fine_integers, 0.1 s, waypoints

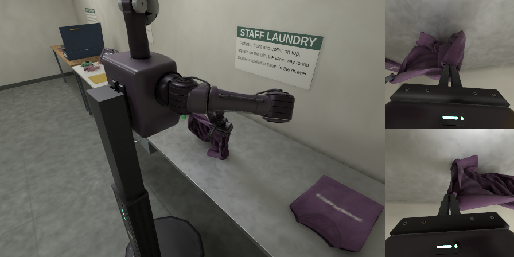R 418 -107 1036, 55 15 -82, -26 97 1, 4. L 423 210 1040, 54 -35 -77, 54 84 0, 6. Base. Camera -318 -756 1693, 52 66 -54, 77 -64 -4
41799,-10661,103585,-3253,25169,1113,415,42275,21050,103960,6929,23616,-2538,568,0,0,0

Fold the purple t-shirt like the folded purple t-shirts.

41783,-10695,103593,-3236,25160,1123,535,42401,21494,104192,8073,23317,-2968,444,0,0,0
